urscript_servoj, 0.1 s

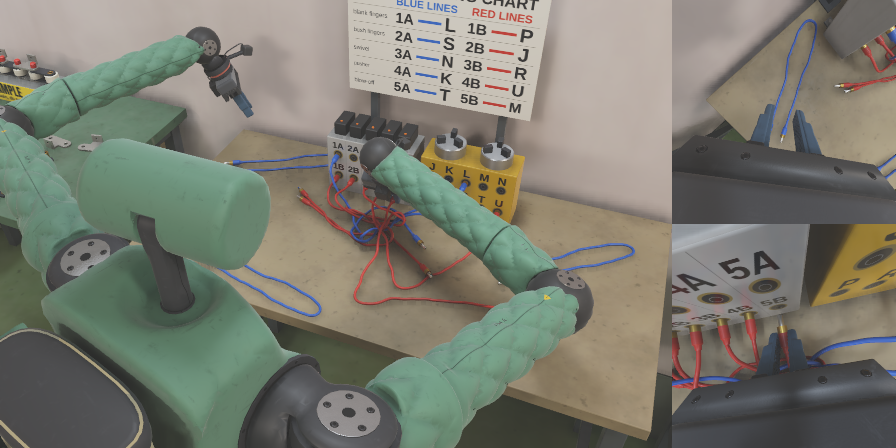R joints 75 11 -81 92 50 -83 64, 830 198 57, 46 12 -88, 25 -97 0, 12. L joints 97 78 -93 92 103 -71 -28, 786 636 179, 32 -27 -91, -64 -77 0, 27. Torso joints 635. Base. Camera -256 -527 1076, 58 49 -65, 62 -78 -3
servoj([1.3134, 0.1978, -1.4170, 1.6038, 0.8643, -1.4502, 1.1194]) # right
rq_move(227) # right
servoj([1.6848, 1.3684, -1.6247, 1.6011, 1.7910, -1.2354, -0.4916]) # left
rq_move(192) # left
set_torso([0.635])
set_base([0.000, 0.000, 0.0000])

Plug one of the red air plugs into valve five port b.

servoj([1.3141, 0.1949, -1.4159, 1.5936, 0.8634, -1.4455, 1.1141]) # right
rq_move(255) # right
set_base([0.000, 0.000, 0.0002])
